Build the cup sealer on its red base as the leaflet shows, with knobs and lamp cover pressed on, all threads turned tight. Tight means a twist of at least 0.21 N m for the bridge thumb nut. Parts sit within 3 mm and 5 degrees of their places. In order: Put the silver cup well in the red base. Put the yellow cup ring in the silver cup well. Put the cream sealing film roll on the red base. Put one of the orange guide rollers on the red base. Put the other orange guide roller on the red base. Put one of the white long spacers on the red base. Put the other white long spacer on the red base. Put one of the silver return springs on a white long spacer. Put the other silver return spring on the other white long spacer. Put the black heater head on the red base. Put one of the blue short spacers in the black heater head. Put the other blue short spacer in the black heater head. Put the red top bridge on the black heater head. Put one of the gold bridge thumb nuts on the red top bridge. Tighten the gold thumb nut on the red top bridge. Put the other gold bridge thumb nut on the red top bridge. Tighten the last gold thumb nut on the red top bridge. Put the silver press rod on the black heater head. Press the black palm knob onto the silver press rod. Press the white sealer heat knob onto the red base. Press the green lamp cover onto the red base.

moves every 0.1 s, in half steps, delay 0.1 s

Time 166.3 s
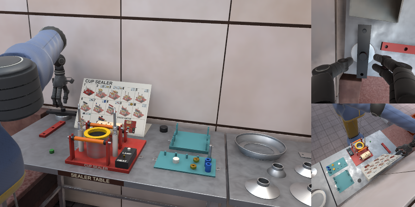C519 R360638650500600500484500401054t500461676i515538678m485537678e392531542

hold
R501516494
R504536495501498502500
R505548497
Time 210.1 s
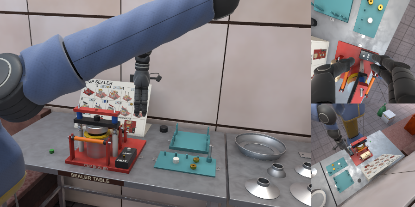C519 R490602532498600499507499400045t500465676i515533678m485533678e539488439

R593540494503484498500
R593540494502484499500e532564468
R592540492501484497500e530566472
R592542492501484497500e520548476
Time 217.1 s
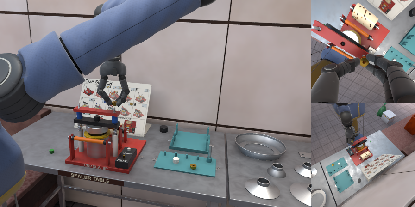C519 R459592530501600501596499529014t500481676i515517678m485518677e530479453

hold
R496506500
R497514502499500503500
R497518499
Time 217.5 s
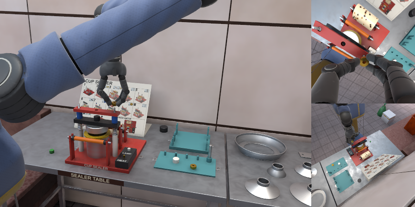C519 R458593530501600501596499529014t500481676i515517678m485518677e530479453

R498518497
R498516497
R496512498
R497506499
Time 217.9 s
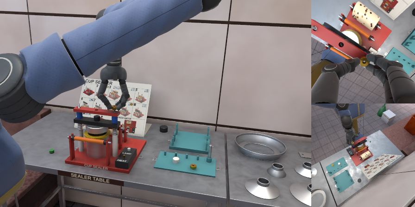C519 R458597530499600501596500529014t500481676i515518678m485518677e531482454

R497502499500506500500
R496498498500540500500e503504498
R497498499500576500500
R497498499500592500500
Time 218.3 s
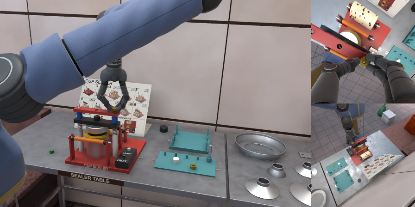C519 R458598530500600501599500517014t500481676i515517677m485518677e531482454

R497498499500594500500e506512501
R497498499500594500500
R497498499500596500500e506514501
R497498499500594500500
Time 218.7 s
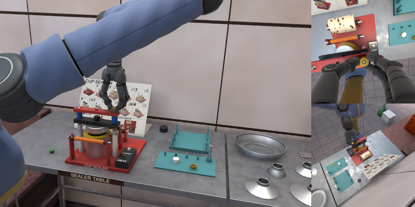C519 R459598530500600501586501448014t500481676i515517677m485518677e532484455

R497498499500594500500e504510500
R499498498500594500500
R499498498500594500500e506512499
R499498498500594500500
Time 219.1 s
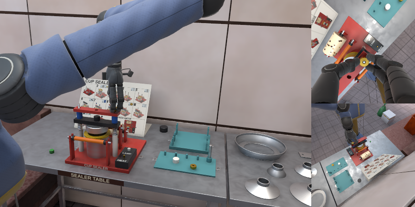C519 R459598531500600501521501402014t500481676i515517677m485517677e533486455

R498498497500594500500e506512499
R498498497500594500500
R498498497500594500500e506512499
R498498497500594500500
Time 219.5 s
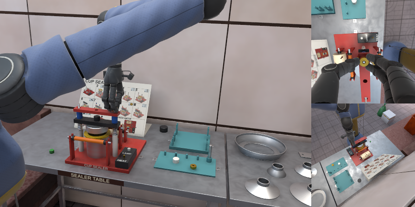C519 R459598531500600501459501409014t500480676i515517677m485517677e534488455

R498498497500594500500e506512499
R498498497500594500500
R496498498500594500500e506512499
R498498497500594500500
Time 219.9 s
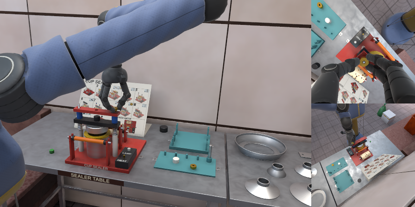C519 R460598530500600501409500458014t500480676i515517677m485517677e534489455

R495498496500594500500e505512497
R495498496500594500500
R495496496500594500500e505510497
R495498496500594500500
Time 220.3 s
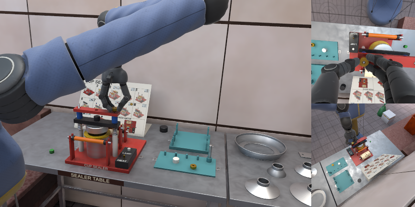C519 R460598530500600501404500529014t500480676i515517677m485517677e535491455

R495498496500594500500e506510499
R495498496500594500500
R493498497500594500500e504510500
R494496499500594500500
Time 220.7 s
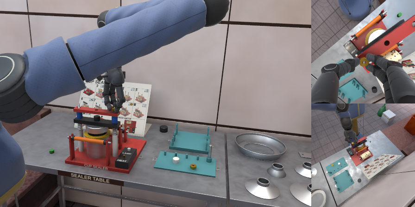C519 R459598530500600501447499585014t500480676i515517677m485517677e536492455

R494496499500594500500e503506498
R494498499500582500500
R496498498500546500500
R496496498500514500500
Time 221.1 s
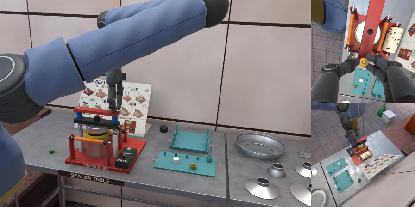C519 R459598530500600501513499599014t500480676i515517677m485517677e536493456

hold
hold
R496498498t500509497i500494498m500494498e500496496
Rt500502500i500498500m500498500e497488495
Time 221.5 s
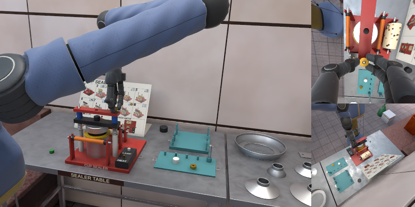C519 R459598529500600501520500598014t500480676i515517677m485517677e536493456

R496494498t500499500i500501500m500501500e496484493
R496492498500494500500t500498500i500502500m500502500e496484493
R497490499500460500500t500496499i500503499m500503499e497488492
R499490498500424500500t500496499i500504499m500504499e500494493
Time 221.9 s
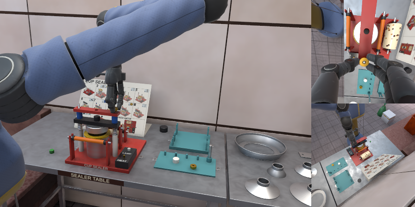C519 R459598529500600500518500598018t500479676i515519678m485520678e534489455

R499494498500410500500i500503500e501498494
R499496498500408500500t500499500
R500496500500408500500t500499501i500503501m500502501e501498494
R498496501502408499500t500499501
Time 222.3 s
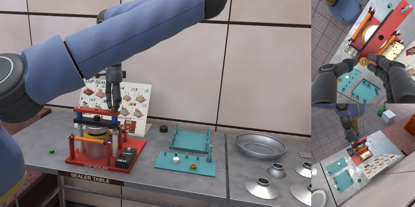C519 R459597529500600500456500590025t500475675i515522677m485523677e534487454

R498496501502408499500t500498501m500502501e501498497
R499498498500408500500i500502500
R497498499500408500500e500496496
R498498501500406500500
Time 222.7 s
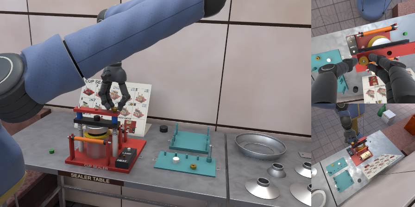C519 R460597530500600501408499540028t500474676i515525678m485525678e533486454

R498496501500406500500
R497496499500408500500e497496499
R497496499502408499500
R496496500502408499500e497494499
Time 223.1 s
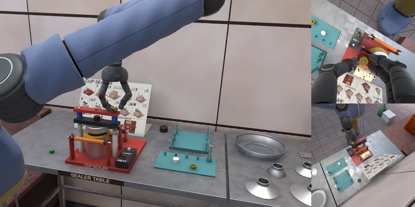C519 R460597530499600500405499470029t500473676i515526678m485525678e532484454

R496498500500408500500
R496498500500408500500e497496499
R497498499502408499500
R497496499502408499500e498494497
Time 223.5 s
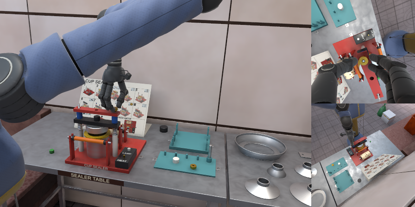C519 R459597531499600500448500415029t500473676i515526678m485525678e531482454

R496496498500408500500
R494496499500408500500
R494498499500410500500
R494498499500410500500
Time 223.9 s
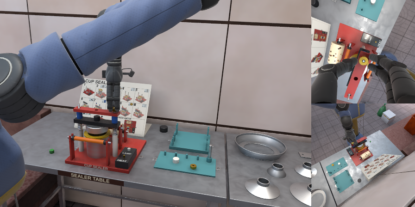C519 R459597531500600501516501401029t500473676i515526678m485525678e531481454

R496496498500410500500
R496496498502408499500
R496498498502408499500e500498496
R495498496500408500500
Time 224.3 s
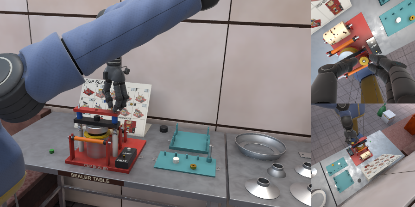C519 R459597531500600501576501435029t500473676i515526678m485525678e530481454

R495496496500406500500e500496496
R498496497500408500500
R500498496500408500500e500496496
R500498496500408500500
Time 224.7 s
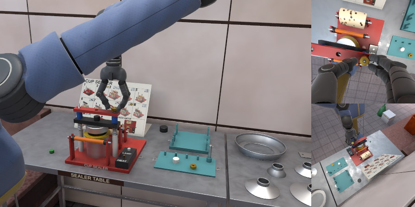C519 R458597530500600501600500500029t500473676i515526678m485525678e530479454

R498496497500408500500e500496496
R496498498500436500500
R496498498500474500500
hold
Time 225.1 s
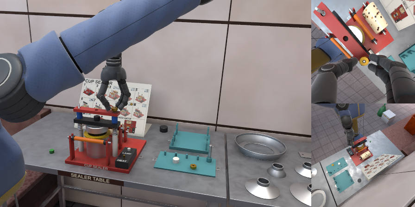C519 R458597530500600501581500558029t500473676i515526678m485525678e529477453

R499496498
hold
hold
R497502499t500505500i500495500m500495500
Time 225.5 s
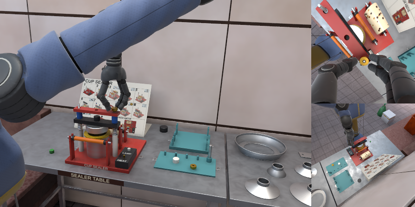C519 R459597530500600501580500560029t500473676i515526678m485525678e529477453

R497506499501502497500
R499504498
Rt500505500i500495500m500495500
Rt500505500i500495500m500495500
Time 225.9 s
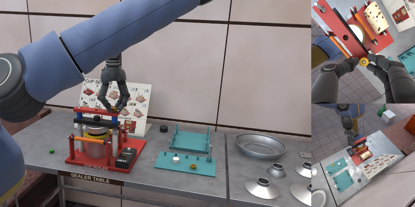C519 R459598530501600501580499560020t500478676i515521678m485521678e529478454

R497498499500508500500t500499500i500495500
R497498499500540500500t500502499i500499499m500499499
R497498499501574502500t500508497i500495498m500495498e507510496
R496498500501588502500t500514495i500493497m500492497
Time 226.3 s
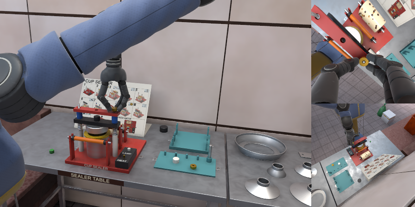C519 R459598530500600501591499541017t500478677i515518678m485519678e529478454

R497496499502592499500t500515495i500491497m500490497
R498498501500594500500e506512501
R498498501500592500500
R498496501500592500500t500513495i500491497
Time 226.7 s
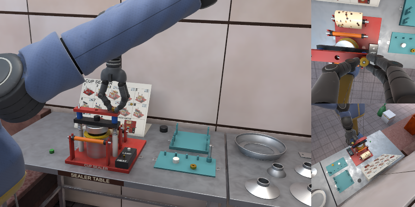C519 R459598530500600501596500472014t500481676i515518678m485518678e530480454

R500498500500592500500e507512500
R499498498502592499500
R499496498502594499500e506510499
R499498498500594500500
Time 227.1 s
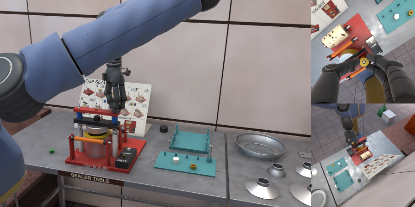C519 R459598531500600501555501416014t500481676i515517678m485518678e531482455

R499498498500592500500e506512499
R499496498500592500500
R499496498500592500500e508512497
R499498498500592500500
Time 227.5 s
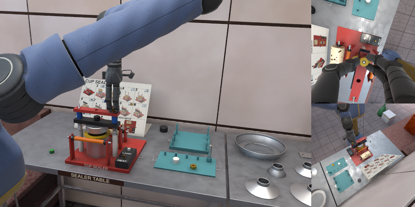C519 R459598531500600501478501402014t500481676i515517678m485518678e532484455

R498498497502594499500e508512497
R498498497502594499500
R498498497500592500500e508512497
R498498497500592500500
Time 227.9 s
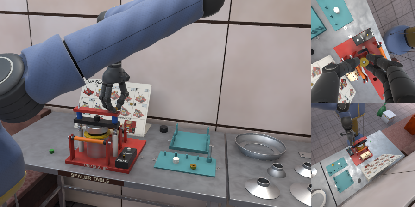C519 R460598531500600501425501434014t500481676i515517678m485518678e533486455

R498498497500592500500e506512499
R498496497500592500500
R496496498500592500500e507510496
R496498498502592499500
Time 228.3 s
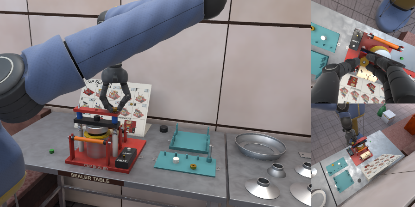C519 R460598530500600501400500498014t500481676i515517678m485518678e533487455

R495498496502594499500e506510499
R496498498500592500500
R496498498500592500500e506510499
R496498498500592500500
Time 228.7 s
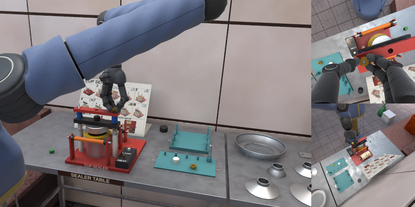C519 R460599530500600501423500564014t500481676i515517678m485518678e534489455

R494498499500594500500e506510499
R494498499500594500500
R494498499502592499500e506510499
R494498499502590499500
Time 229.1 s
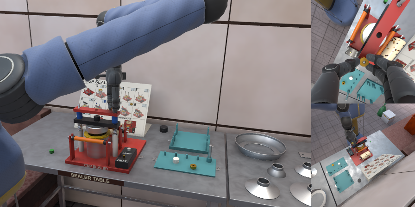C519 R459599529500600500484500599014t500481676i515517678m485518678e534490456

R497498499500560500500
R497498499501522502500
R497498499500504500500
hold
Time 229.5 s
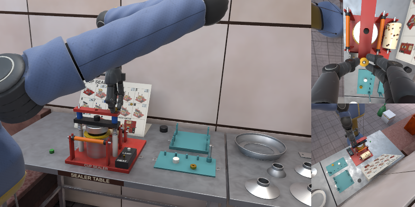C519 R459599529500600501520499598014t500481676i515517678m485518678e535491456

Rt500511496i500493498m500491497e501498497
Rt500505498i500497499m500496499e500492493
Rt500499500i500501500m500501500e499488491
R497494499t500498500i500502500m500502500e497486492
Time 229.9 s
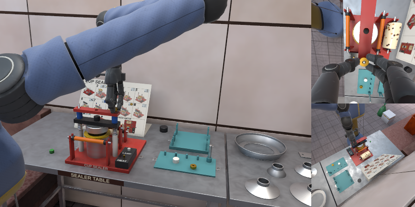C519 R459599530500600501520499598015t500480677i515518678m485518678e534490456

R497492499500498500500t500497500i500503500m500503500e495478489
R496490498500468500500t500497500i500504500m500504500e496484490
R498492497500430500500t500495500i500506500m500506500e500494493
R499494498500412500500e503498493
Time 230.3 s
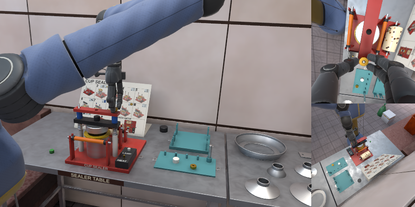C519 R459597530500600501494499600024t500476677i515522678m485522678e532485454

R500496500500410500500
R500498500500408500500e501500494
R499498498500408500500
R499496498500408500500e500496496
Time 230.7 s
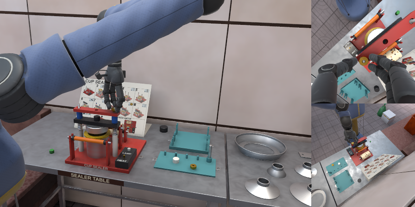C519 R460598530500600501437499578030t500473677i515525678m485525678e532484454

R498496501501406497500
R498496501501406497500e497496502
R497498499500408500500
R497498499500408500500e500498496
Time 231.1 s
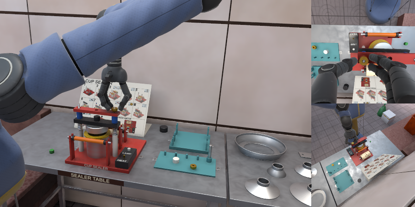C519 R460597530501600501402500517030t500473677i515525678m485525678e531482454

R500498500500408500500
R497496499500410500500e498494497
R496496500499410498500e502504503
R496496500499410498500
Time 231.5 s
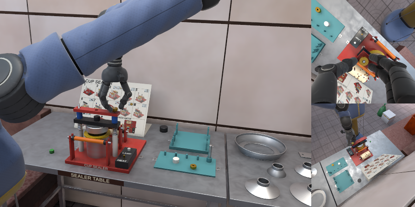C519 R460597530500600501414500450030t500473677i515525678m485525678e531481453

R496498500500410500500
R497498499500408500500e501500497
R497498499500406500500
R494496499500408500500e499494498
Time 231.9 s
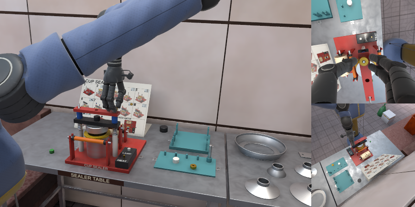C519 R460597531500600501476501403030t500473677i515525678m485525678e530481454

R494496499500408500500
R494496499502408499500e498494497
R496498498500408500500
R496498498500406500500e498496497
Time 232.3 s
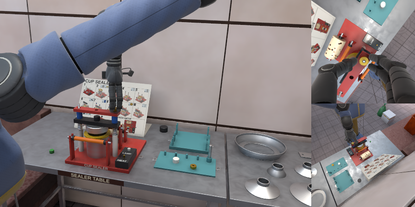C519 R459597531500600501536501407030t500473677i515525678m485525678e529479454

R496498498500406500500
R496496498500408500500
R498496497500408500500e498494497
R498498497500408500500
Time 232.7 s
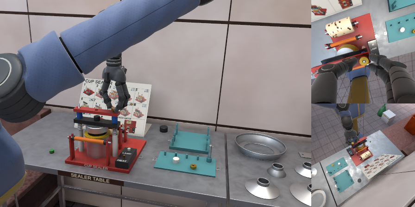C519 R459597531500600501589500454030t500473677i515525678m485525678e529478454

R495496496500408500500
R497498495500408500500e497496495
R498498497500408500500
R498496497500406500500
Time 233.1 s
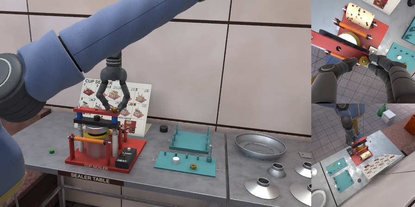C519 R459597530500600501597500523030t500473677i515525678m485525678e528475453

R498496497502428499500e500496496
R498498497502468499500
R497496499500492500500
hold
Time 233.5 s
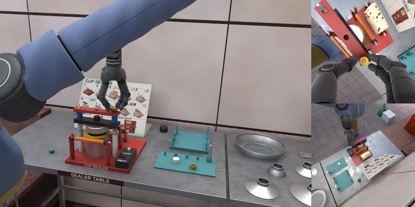C519 R459597530500600501580499560030t500473677i515525678m485525678e527474452

hold
R497504499499502498500t500506500i500495500m500495500e507516507
R497506499e513526509
R497504499t500506500m500495500e517528504
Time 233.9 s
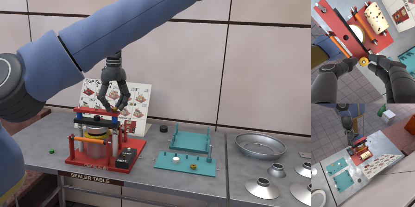C519 R459598530501600501580499560023t500477677i515522678m485522678e528476454

Rt500506500i500495500m500495500e514524500
Rt500501500i500495500m500495500
R499498498500508500500m500495500
R497498499500540500500i500499500m500499500
